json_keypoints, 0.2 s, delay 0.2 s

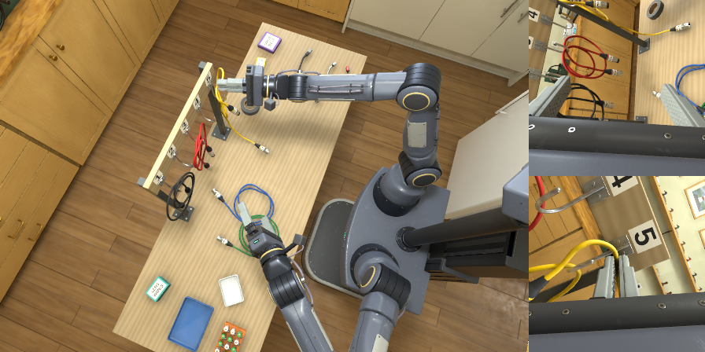R 711 -147 402, 95 32 0, 11 -33 94, 5. L 487 158 334, 64 -66 -39, -53 -1 -85, 110. Base. Camera 403 282 1222, 11 -26 -96, -93 -37 -1
{"right": {"points": [597.0, -185.7, 402.5, 709.3, -143.2, 390.3, 712.1, -151.3, 413.8]}, "left": {"points": [409.8, 236.6, 381.5, 452.6, 156.8, 279.4, 521.6, 158.7, 389.6]}, "base": [0.0, 0.0, 0.000]}

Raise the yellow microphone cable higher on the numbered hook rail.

{"right": {"points": [598.1, -192.0, 381.4, 710.4, -150.4, 368.5, 712.8, -156.1, 389.0]}, "left": {"points": [409.6, 236.5, 381.6, 452.4, 156.8, 279.5, 521.4, 158.6, 389.7]}}
